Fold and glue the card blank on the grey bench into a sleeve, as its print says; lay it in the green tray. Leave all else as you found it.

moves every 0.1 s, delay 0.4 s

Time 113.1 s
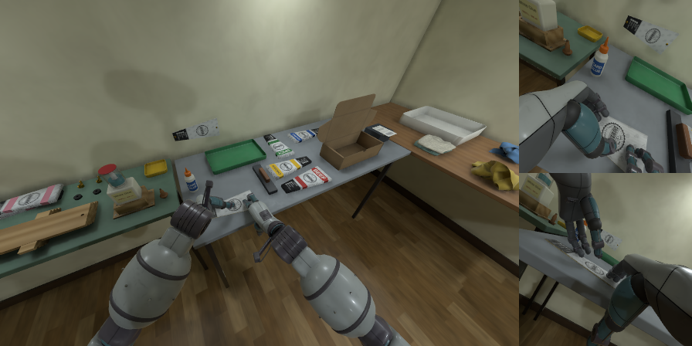C543 R492659355478586546462449578119t522486652i530630653m506633654e594650232 L462646360558567547580465451049t521477653i530408655m506407654e398647232

Ri500497501m501491502
Rm500490502
hold
Lm495482503
Rm501490502
Rm501489502
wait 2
Ri500498500
Rm500488502
hold
Ri500499500 Lm495482502
Ri501500499
Ri501501499m501488502
hold
Ri500502499
Ri500503498m500487502
hold
Ri500504498
Lm495482503
Ri501505498
Rm501486502
Ri501505497
Ri500505497
Rm500485502
Ri500505497
hold
Ri500506497m500484502
hold
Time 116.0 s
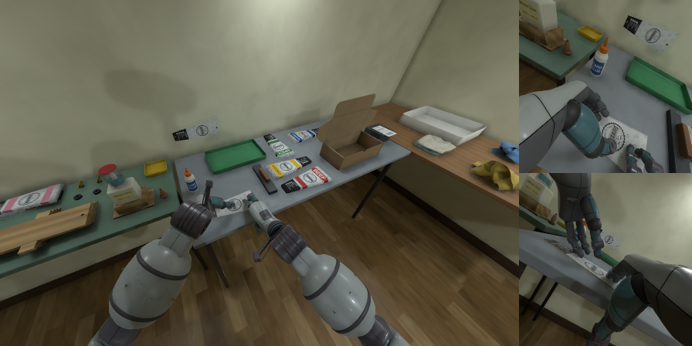C543 R492659355478586546462449577119t522486652i530632653m506632654e594650232 L462646360558567547580465451049t521477653i530408655m506407654e398647232

Lm495482504
hold
Rm500483502
hold
hold
Rm501483502 Lm495481503
Ri501500500
Ri500499501m501482502
Ri500498501
hold
Rm500482502
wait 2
Ri499498501
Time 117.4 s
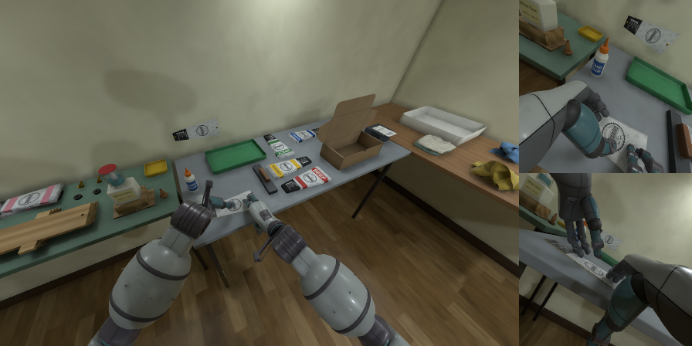C543 R492659355478586546462449577119t522486652i530631653m506631654e594650232 L462646360558567547580465451049t521477653i530408655m506407655e398647232

Lm495482502
Ri500498501
Ri500498501m500482502
hold
Rm500481502
hold
hold
hold
R500512501
hold
Lm495482503
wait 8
Rm500481503 Lm495482504
hold
Ri500499500
Lm495482503
hold
hold
Rm499483502
Ri500501499
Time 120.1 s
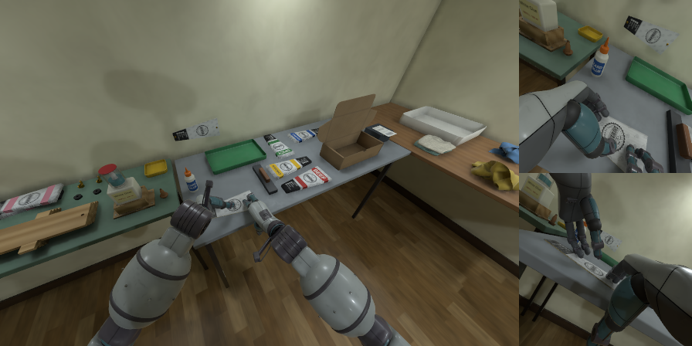C543 R492659356478586546462449577119t522486652i530628654m506630655e594650232 L462646360558567547580465451049t521477653i530408655m506407655e398647232

hold
Ri500502499m500483501
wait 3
Ri501503498m500484501
Ri501504498m500484502
Ri501504498 Lm495483503
Ri501505498 Lm495483502
Ri500505497
hold
Ri500506497
hold
Lm495483503
Ri501506497
Rm499483502
Ri500505498
Ri499500500
Ri500499501
hold
hold
Ri500499501
hold
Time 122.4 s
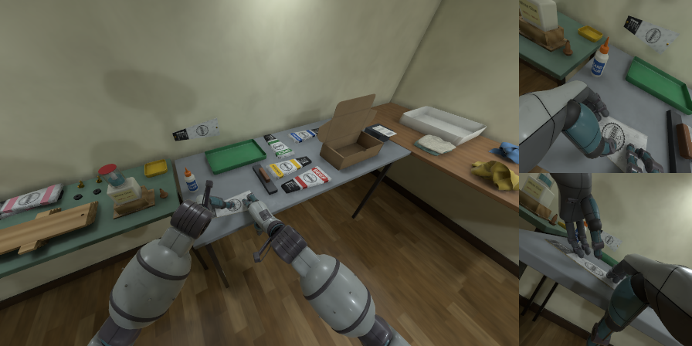C543 R492659355478586546462449577119t522486652i530631653m506630654e594650232 L462646360558567547580465451049t521477653i530408655m506407654e398647232

hold
hold
hold
hold
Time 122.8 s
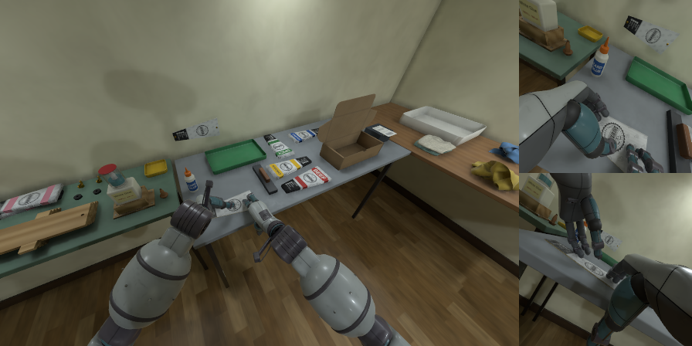C543 R492659355478586546462449577119t522486652i530631653m506630654e594650232 L462646360558567547580465451049t521477653i530408655m506407654e398647232

hold
Ri499499500
hold
hold
hold
Ri500501500m500484502 Lm495483504
hold
hold
hold
hold
hold
hold
Lm495483503
hold
hold
hold
Rm500484502
Lm496484502
hold
hold
hold
hold
hold
hold
hold
Rm500485502 Lm495483503
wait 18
Lm495483504
hold
hold
hold
hold
Ri500500499
Ri500500499 Lm495483503
